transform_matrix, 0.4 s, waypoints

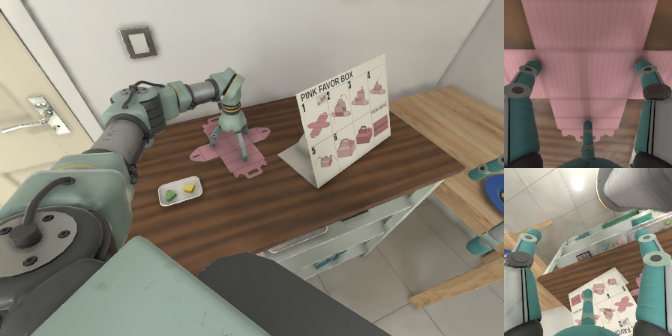R 416 -176 309, 0 0 -100, 0 100 0, 142, tips 0 -82 147, 71 41 147, -71 41 147. L 576 437 14, 0 0 -100, 100 4 0, 142, tips 0 82 146, 70 -41 146, -71 -41 147. Base. Head 33 49. Camera 92 44 590, 55 36 -75, 54 -84 0
right matrix: -1.000 0.000 -0.002 0.416 0.000 1.000 -0.001 -0.176 0.002 -0.001 -1.000 0.309; gripper: 0.142; thumb: 0.000 -0.082 0.147; index: 0.071 0.041 0.147; middle: -0.071 0.041 0.147
left matrix: -0.040 0.999 0.000 0.576 0.999 0.040 0.002 0.437 0.002 0.000 -1.000 0.014; gripper: 0.142; thumb: 0.000 0.082 0.146; index: 0.070 -0.041 0.146; middle: -0.071 -0.041 0.147
base: 0.000 0.000 0.000
head: 0.575 0.850

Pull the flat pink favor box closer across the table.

right matrix: -1.000 0.000 -0.001 0.416 0.000 1.000 0.000 -0.177 0.001 0.000 -1.000 0.308
left matrix: -0.362 0.932 -0.001 0.538 0.932 0.362 0.002 0.346 0.002 0.000 -1.000 0.011; thumb: 0.000 0.082 0.147; index: 0.070 -0.040 0.147
head: 0.574 0.849
